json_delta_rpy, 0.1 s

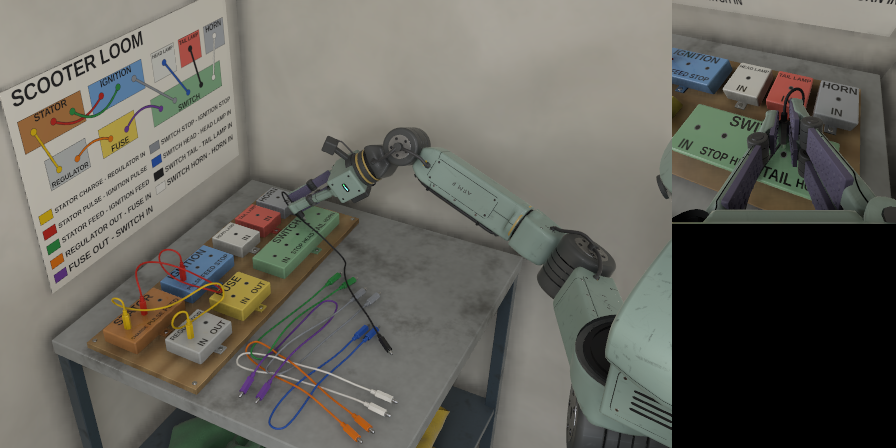R 941 -234 85, 72 38 -58, 46 -89 0, 10. Base. Camera 67 708 892, 53 -64 -56, -77 -64 -1

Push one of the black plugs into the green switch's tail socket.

{"arm": {"position": {"x": -1.6, "y": -1.2, "z": -2.9}, "grip": 0.00}}
